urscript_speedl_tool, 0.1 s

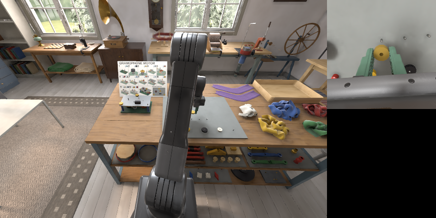R 202 595 647, 0 100 0, 100 0 -3, 27. Base. Head 3 41. Camera 679, 0 66 75, 100 0 0

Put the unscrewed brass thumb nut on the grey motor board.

speedl(in_tool([0.001, 0.000, 0.070, 0.00, 0.00, 0.00]), a=5)
rq_move(254)
set_base([0.000, 0.000, 0.00])
set_head([0.00, 0.00])
